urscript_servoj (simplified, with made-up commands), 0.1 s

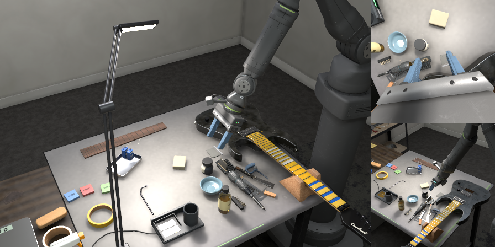R joints -10 48 104 41 1 -44, 563 98 98, 44 9 -89, 22 -97 1, 64. Camera 894 1126 967, -17 -79 -59, -98 22 -1
servoj([-0.1711, 0.8314, 1.8222, 0.7080, 0.0253, -0.7604])
rq_move(106)

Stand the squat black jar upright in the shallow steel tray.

servoj([-0.1736, 0.8524, 1.7942, 1.0112, 0.0664, -1.1276])
